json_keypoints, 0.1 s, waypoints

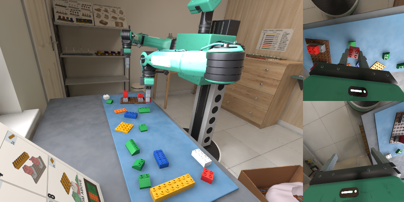R 464 -320 192, 0 -2 -100, 18 98 -2, 110. L 473 122 94, 0 1 -100, 34 94 0, 30. Base. Camera 777 788 401, -40 -82 -40, -91 42 6
{"right": {"points": [463.8, -317.6, 312.1, 451.8, -383.4, 193.1, 475.7, -255.6, 191.1]}, "left": {"points": [473.2, 121.0, 213.5, 481.5, 145.4, 93.7, 464.4, 98.0, 93.4]}, "base": [0.0, 0.0, 0.000]}

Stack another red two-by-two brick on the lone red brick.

{"right": {"points": [463.4, -317.8, 312.1, 451.7, -383.3, 193.0, 475.5, -255.5, 191.3]}, "left": {"points": [469.2, 87.0, 216.2, 475.4, 105.2, 96.2, 463.1, 68.8, 96.2]}, "base": [0.5, 0.2, -0.001]}
